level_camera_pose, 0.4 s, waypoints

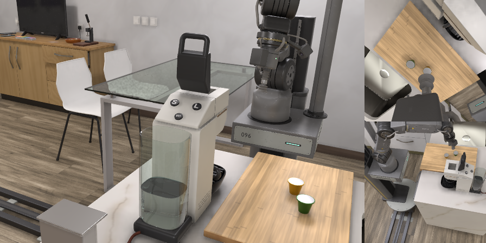R 185 209 784, -13 97 -20, -55 10 83, 40. Camera 489, 1 34 94, 100 -4 0
R546552446487597480445510583040

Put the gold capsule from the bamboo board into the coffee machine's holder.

R566582449495600495479504598040
